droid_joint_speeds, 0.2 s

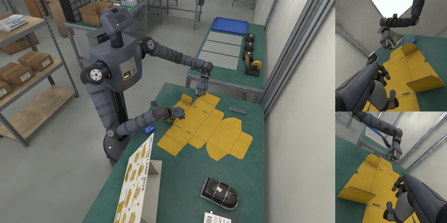R joints 35 16 -32 103 63 -78 -30, 502 11 896, 6 24 -97, 24 94 25, 18, tips 17 23 106, 17 70 108, 6 43 75, -10 41 66, -21 40 59. L joints 26 53 -18 97 101 -76 -57, 498 263 896, 7 -25 -97, -26 93 -26, 18, tips 17 -24 107, 17 -70 108, 6 -44 74, -10 -41 66, -22 -40 59. Torso joints 659. Base. Camera 911 -683 1797, -40 56 -72, 80 60 2

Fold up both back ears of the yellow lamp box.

[0.45, -0.08, 0.00, -0.93, 0.19, 0.00, -0.52, 0.81, 0.000, 0.000, 0.000, 0.000, 0.000, 0.000, 0.000, 0.000, 0.000, 0.000, 0.000, 0.000, 0.000, 0.000, 0.000, 0.83, -0.44, -0.41, -1.06, -0.32, -0.40, -0.34, 0.81, 0.000, 0.000, 0.000, 0.000, 0.000, 0.000, 0.000, 0.000, 0.000, 0.000, 0.000, 0.000, 0.000, 0.000, 0.000, 0.000, 0.000, 0.000, 0.00]
